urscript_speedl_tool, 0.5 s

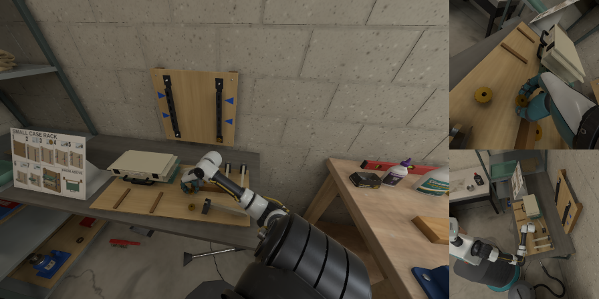R -152 603 470, 0 100 -1, -98 0 17, 25, tips 15 26 125, 24 66 126, 6 66 126, -10 40 66, -21 39 59. Base. Head -51 36. Camera 632, 1 60 80, 100 -2 0

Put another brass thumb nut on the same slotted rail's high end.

speedl(in_tool([0.000, -0.001, -0.027, 0.00, 0.00, 0.00]), a=5)
rq_move(237)
set_thumb([0.005, 0.054, -0.019])
set_index([-0.004, -0.026, -0.009])
set_middle([0.000, -0.019, -0.010])
set_ring([0.000, 0.000, -0.005])
set_little([0.001, 0.002, -0.007])
set_base([0.000, 0.000, 0.000])
set_head([0.00, 0.00])
